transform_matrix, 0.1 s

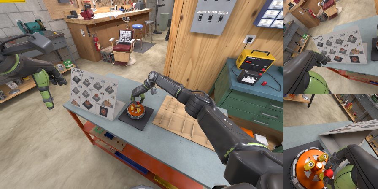R 611 -108 112, 0 -1 -100, 17 98 -1, 16, tips 15 31 124, 24 60 125, 7 63 125, -10 40 65, -22 39 59. L 424 194 426, 0 -1 -100, -100 0 0, 96, tips 15 12 123, 21 -106 124, 4 -106 125, -13 -107 122, -28 -104 102. Base. Camera 106 -17 657, 72 -17 -67, -22 -97 0
right matrix: -0.985 0.175 0.000 0.611 0.175 0.985 -0.006 -0.108 -0.001 -0.006 -1.000 0.112; gripper: 0.016; thumb: 0.015 0.031 0.124; index: 0.024 0.060 0.125; middle: 0.007 0.063 0.125; ring: -0.010 0.040 0.065; little: -0.022 0.039 0.059
left matrix: 0.000 -1.000 -0.004 0.424 -1.000 0.000 -0.006 0.194 0.006 0.004 -1.000 0.426; gripper: 0.096; thumb: 0.015 0.012 0.123; index: 0.021 -0.106 0.124; middle: 0.004 -0.106 0.125; ring: -0.013 -0.107 0.122; little: -0.028 -0.104 0.102
base: 0.000 0.000 0.000

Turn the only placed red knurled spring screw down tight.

right matrix: -0.869 0.495 0.010 0.611 0.495 0.869 -0.002 -0.109 -0.010 0.003 -1.000 0.114; gripper: 0.000; thumb: 0.017 0.050 0.117; index: 0.022 0.051 0.122; middle: 0.006 0.053 0.121; ring: -0.010 0.040 0.063; little: -0.020 0.039 0.057
left matrix: 0.000 -1.000 -0.004 0.424 -1.000 0.000 -0.005 0.194 0.005 0.004 -1.000 0.426
